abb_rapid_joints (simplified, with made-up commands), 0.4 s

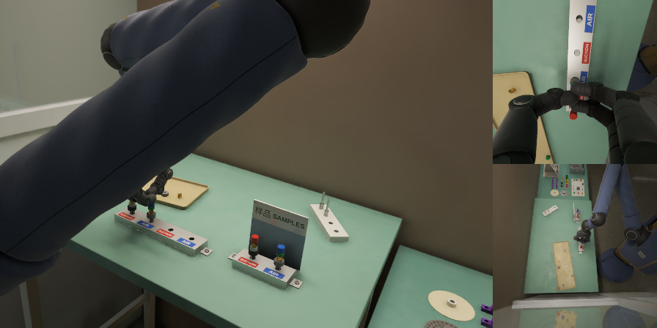R joints 15 131 -5 134 -69 35 -1, 423 -527 73, 1 0 -100, -69 72 -1, 0, tips 0 -5 156, 15 4 158, -15 4 158. Torso joints 433. Base. Camera -394 -479 501, 88 -30 -37, -28 -95 9
MoveAbsJ [15.3,130.7,-5.3,133.8,-68.6,35.5,-0.5], v10, fine, tool0;
g_MoveTo 0.0;
Set_thumb [0.0,-5.3,156.0];
Set_index [15.2,3.9,157.9];
Set_middle [-15.2,4.0,158.0];
Set_torso [432.9];
Set_base [0.0,0.0,0.0];

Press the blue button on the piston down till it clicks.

MoveAbsJ [15.0,130.1,-5.7,134.2,-68.4,34.4,-0.2], v20, fine, tool0;
Set_thumb [0.0,3.8,150.4];
Set_index [15.2,-3.7,154.4];
Set_middle [-15.2,-4.4,154.0];
